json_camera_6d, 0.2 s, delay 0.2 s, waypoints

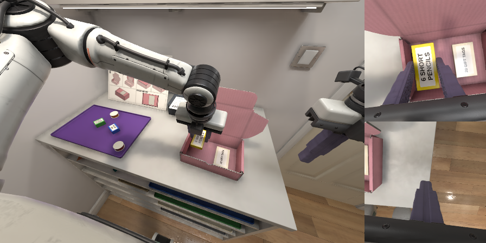R 346 98 340, 0 73 68, 94 24 -26, 0. L 66 56 457, 11 47 88, 93 25 -26, 44. Base. Head 17 43. Camera 451, 0 -73 -68
{"right": {"position": [0.346, 0.098, 0.340], "rotation": [0.350, -0.641, 0.684, 0.937, 0.238, -0.256], "gripper": 0.000}, "left": {"position": [0.066, 0.056, 0.457], "rotation": [0.342, -0.845, 0.411, 0.933, 0.253, -0.255], "gripper": 0.044}, "base": [0.000, 0.000, 0.000], "head": [0.302, 0.751]}

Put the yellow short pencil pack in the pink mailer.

{"right": {"position": [0.345, 0.098, 0.340], "rotation": [0.341, -0.651, 0.678, 0.940, 0.234, -0.248], "gripper": 0.000}, "left": {"position": [0.078, 0.105, 0.496], "rotation": [0.318, -0.854, 0.412, 0.942, 0.233, -0.243], "gripper": 0.036}, "base": [0.000, 0.000, 0.000], "head": [0.300, 0.750]}
